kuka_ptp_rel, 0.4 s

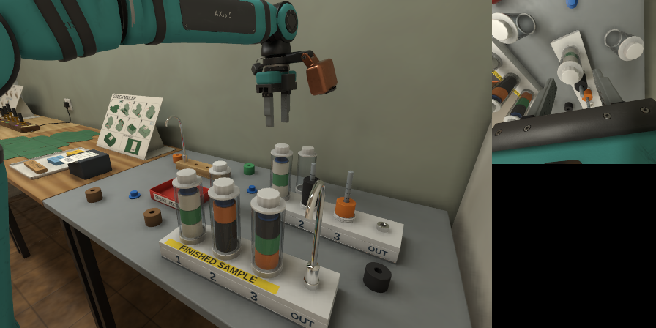R joints 18 8 80 -4 92 89, 699 -220 264, -2 -7 -100, 96 -29 0, 58. Camera 83 -430 396, 83 41 -37, 44 -90 -1

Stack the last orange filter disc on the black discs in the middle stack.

PTP_REL {A1 -8.49, A2 0.56, A3 -2.93, A4 -2.67, A5 1.52, A6 -7.02}
